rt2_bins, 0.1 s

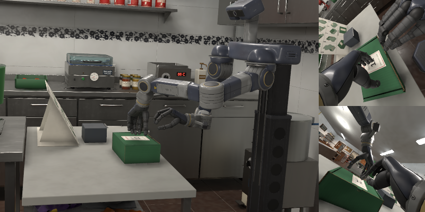R 448 -6 141, 86 8 -50, 50 4 86, 15, tips 15 32 124, 21 62 126, 4 62 125, -13 62 121, -27 65 110. L 535 35 116, -3 17 -99, -17 97 17, 67, tips 15 -6 125, 21 -88 125, 3 -88 125, -13 -89 121, -27 -90 109. Base. Camera 983 1915 544, -26 -95 -16, -96 26 5

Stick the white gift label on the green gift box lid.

0 127 128 128 128 128 128 215 128 128 128 128 128 128 128 128 128 128 128 128 128 128 128 121 128 123 128 128 128 77 128 128 128 128 128 128 128 128 128 128 128 128 128 128 128 128 128 128
